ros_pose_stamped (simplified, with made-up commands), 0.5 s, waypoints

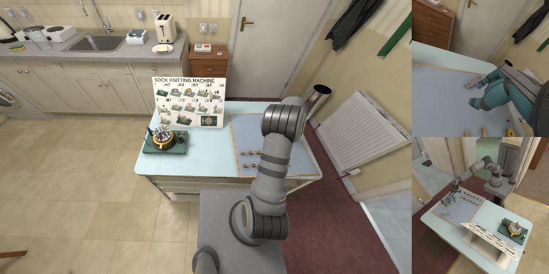R 572 -213 122, 16 25 -96, 86 -51 0, 16, tips 13 20 104, 13 60 106, 5 36 62. Base. Camera 13 160 698, 58 1 -81, 2 -100 0
pose: {position: {x: 0.5716, y: -0.2134, z: 0.1220}, orientation: {x: -0.860, y: -0.488, z: -0.131, w: 0.072}}
gripper: {position: 0.0156}
thumb: {thumb_x: 0.0126, thumb_y: 0.0198, thumb_z: 0.1042}
index: {index_x: 0.0130, index_y: 0.0597, index_z: 0.1056}
middle: {middle_x: 0.0054, middle_y: 0.0363, middle_z: 0.0623}
base: {forward: 0.0000, left: 0.0000, turn_left: 0.000}

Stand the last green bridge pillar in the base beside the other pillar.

pose: {position: {x: 0.5871, y: -0.3753, z: 0.1053}, orientation: {x: -0.904, y: -0.407, z: -0.118, w: 0.051}}
thumb: {thumb_x: 0.0126, thumb_y: 0.0193, thumb_z: 0.1042}
index: {index_x: 0.0129, index_y: 0.0596, index_z: 0.1056}
middle: {middle_x: 0.0054, middle_y: 0.0364, middle_z: 0.0621}
